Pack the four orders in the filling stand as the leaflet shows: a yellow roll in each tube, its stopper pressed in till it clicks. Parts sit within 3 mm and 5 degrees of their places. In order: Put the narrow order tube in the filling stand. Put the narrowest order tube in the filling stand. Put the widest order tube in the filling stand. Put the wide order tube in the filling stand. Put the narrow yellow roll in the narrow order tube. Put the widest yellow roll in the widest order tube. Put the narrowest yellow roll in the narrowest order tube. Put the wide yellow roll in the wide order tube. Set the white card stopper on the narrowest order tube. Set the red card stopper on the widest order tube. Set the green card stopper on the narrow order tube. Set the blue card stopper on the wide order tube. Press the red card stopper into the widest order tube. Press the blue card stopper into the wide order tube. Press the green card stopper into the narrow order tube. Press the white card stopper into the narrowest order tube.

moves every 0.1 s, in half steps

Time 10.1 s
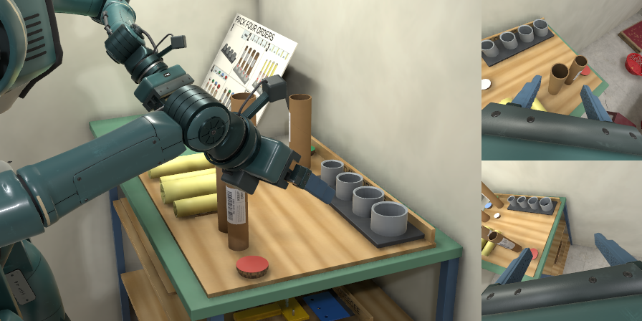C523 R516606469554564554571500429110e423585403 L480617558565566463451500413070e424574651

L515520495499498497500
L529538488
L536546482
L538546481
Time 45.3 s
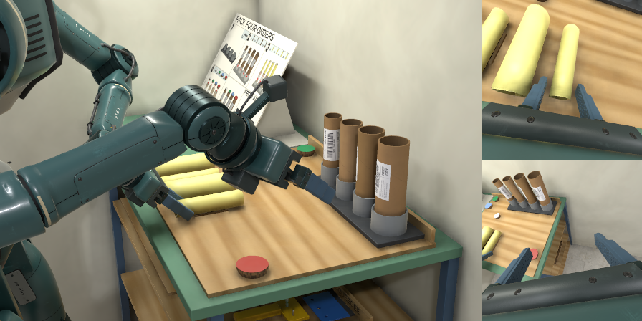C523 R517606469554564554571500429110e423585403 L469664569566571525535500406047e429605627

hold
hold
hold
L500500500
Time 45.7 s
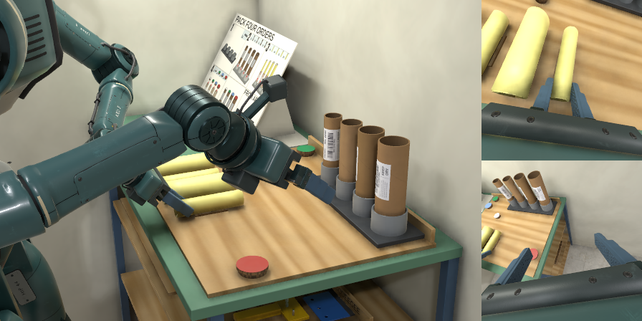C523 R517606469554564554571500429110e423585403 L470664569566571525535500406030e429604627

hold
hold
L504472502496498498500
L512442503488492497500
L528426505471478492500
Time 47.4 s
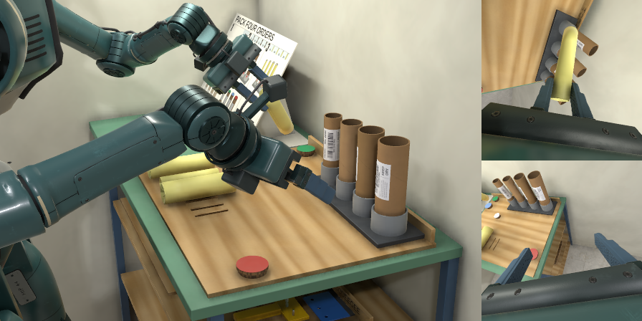C523 R517606469554564554571500429110e423585403 L516609578570571499563440549030e431598632

L577438517436452502500
L576438516438452504500
L576436516439454505500
L569442516443458507500
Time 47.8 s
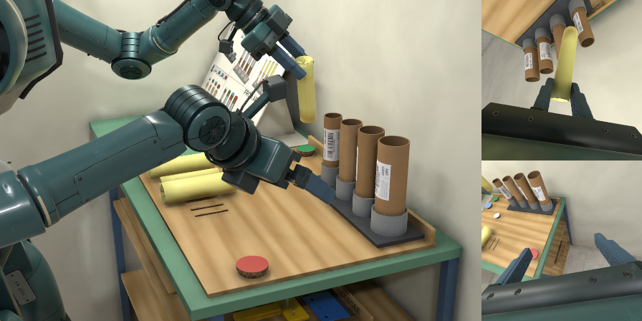C523 R517606469554564554571500429110e423585403 L530598581569571491542470586030e440597623

L559448514449462507500
L544462510464472504500
L528474505477482503500
L514486504488490502500
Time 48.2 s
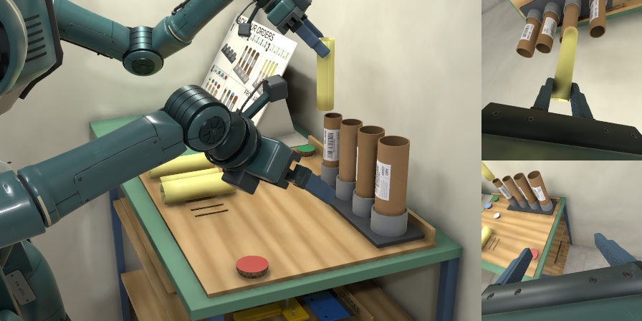C523 R517606469554564554571500429110e423585403 L541589583569571485521500598030e447593616

hold
hold
hold
L526506494
L550512488
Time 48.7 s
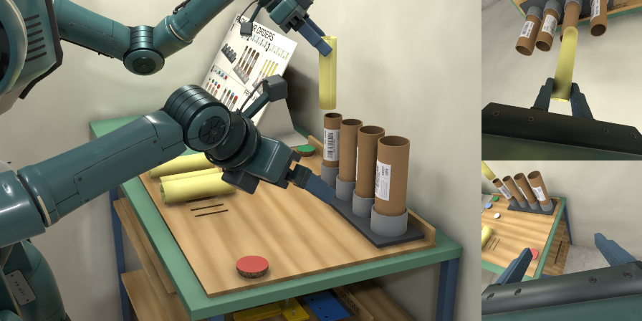C523 R517605469554564554571500429110e423585403 L543589583569571485520500598030e448592615

L556516486502500501500
L548518488
L531520493
L512526498
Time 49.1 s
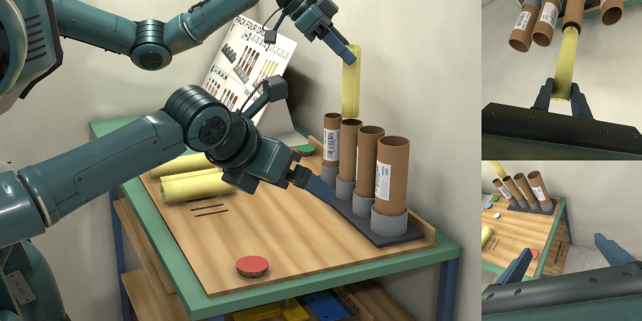C523 R517606469554564554571500429110e423585403 L553593581568571486520500598030e453588609

L503530499
L500534500
L500552500
L502570501
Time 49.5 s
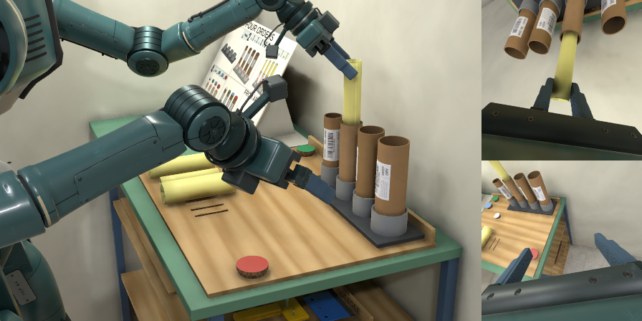C523 R517606469554564554571500429110e423585403 L554602581569571486520500598030e451592609

L502582501
L500584500
L500570500
L500550500
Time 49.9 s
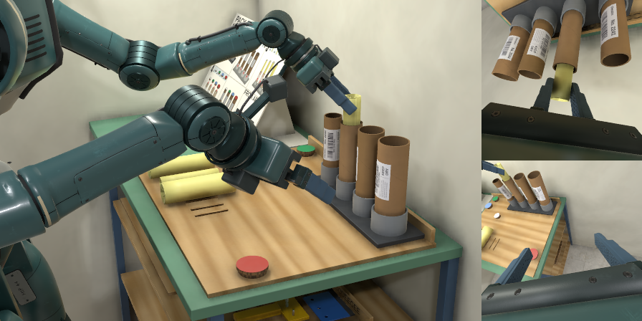C523 R517606469554564554571500429110e423585403 L554619581569571486520500598030e446599608

L500528500
hold
hold
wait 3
L500498500
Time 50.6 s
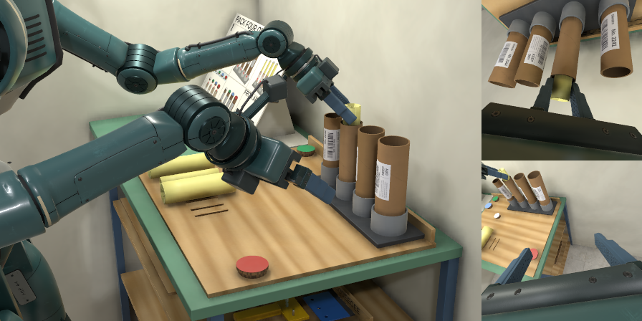C523 R517606469554564554571500429110e423585403 L554622581569571486520500598030e446600608

hold
hold
hold
L500500500500502500516
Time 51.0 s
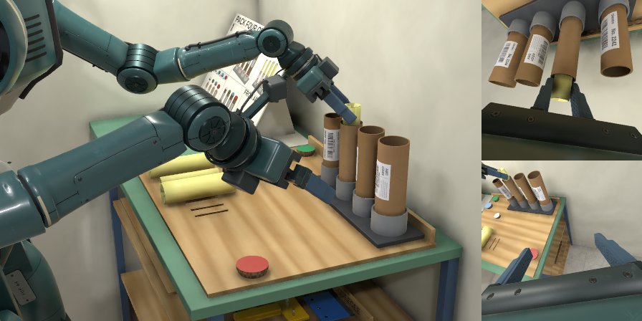C523 R517606469554564554571500429110e423585403 L554622581569571486521500598030e446600608

hold
L499500502500500500500
L500500500
hold
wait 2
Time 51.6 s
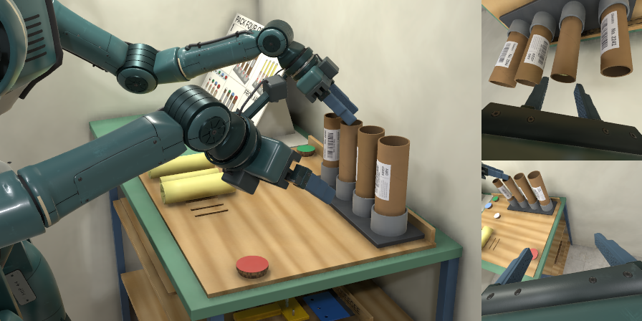C523 R517606469554564554571500429110e423585403 L554622581569571486521500598046e446600608

L474486504506506500517e488500523
L446472510517514501500e475506544
L421478513536528502500e468506556
L407492511553542503500
